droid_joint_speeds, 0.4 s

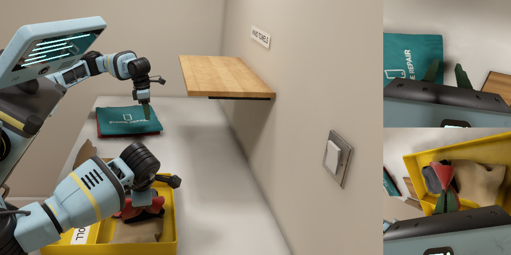R joints 114 65 -65 102 114 -86 -148, 505 -285 100, -1 53 -85, 10 -85 -52, 3. L joints 144 60 -95 110 95 -91 50, 518 311 111, 17 1 -99, 0 -100 -1, 40. Torso joints 278. Base. Camera 529 -1074 661, 12 91 -40, 99 -11 5

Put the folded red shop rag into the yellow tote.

[0.07, 0.05, -0.10, -0.01, 0.03, 0.02, -0.12, 1.00, 0.00, 0.00, 0.00, 0.00, 0.00, 0.00, 0.00, 0.63, -0.002, 0.000, 0.000, 0.000]
